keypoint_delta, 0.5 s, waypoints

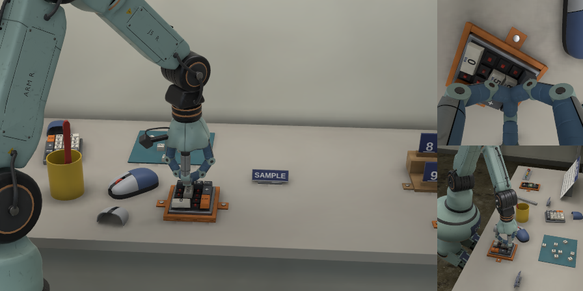R -60 747 1321, 1 100 1, 8 -1 100, 0, tips 0 -5 132, 5 3 132, -5 3 132. Base. Camera 1592, 0 45 89, 100 0 0

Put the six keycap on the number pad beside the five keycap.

R479488529518501548573471573t500484502i512508501m487508501 B500500500
